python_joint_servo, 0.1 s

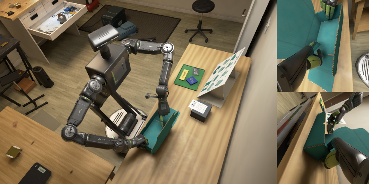R joints 48 82 -78 106 -36 21 65, 444 -312 892, 54 8 -84, 20 95 23, 2, tips 10 30 123, 24 46 124, 7 49 126, -10 44 55, -22 41 51. L joints 96 11 -113 93 82 -47 31, 442 -56 913, -14 18 -97, -56 80 23, 0, tips 28 -83 87, 25 -145 94, 5 -40 64, -10 -38 58, -21 -38 54. Torso joints 452. Base. Camera 751 -705 2138, -36 49 -79, 87 47 -11
right.servo_j([0.841, 1.440, -1.354, 1.854, -0.635, 0.363, 1.135])
right.gripper.move(0.002)
right.move_thumb(0.010, 0.030, 0.123)
right.move_index(0.024, 0.046, 0.124)
right.move_middle(0.007, 0.049, 0.126)
right.move_ring(-0.010, 0.044, 0.055)
right.move_little(-0.022, 0.041, 0.051)
left.servo_j([1.672, 0.200, -1.969, 1.620, 1.440, -0.819, 0.543])
left.gripper.move(0.000)
left.move_thumb(0.028, -0.083, 0.087)
left.move_index(0.025, -0.145, 0.094)
left.move_middle(0.005, -0.040, 0.064)
left.move_ring(-0.010, -0.038, 0.058)
left.move_little(-0.021, -0.038, 0.054)
torso.move(0.452)
base.move(0.000, 0.000, 0.000)

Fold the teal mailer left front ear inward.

right.servo_j([0.822, 1.420, -1.358, 1.823, -0.614, 0.371, 1.106])
right.gripper.move(0.000)
right.move_thumb(0.018, 0.063, 0.108)
right.move_index(0.017, 0.029, 0.115)
right.move_middle(0.003, 0.028, 0.113)
right.move_ring(-0.010, 0.043, 0.056)
right.move_little(-0.021, 0.041, 0.050)
left.servo_j([1.725, 0.284, -1.939, 1.729, 1.487, -0.820, 0.443])
left.move_thumb(0.028, -0.083, 0.088)
left.move_index(0.027, -0.142, 0.098)
left.move_little(-0.020, -0.038, 0.054)
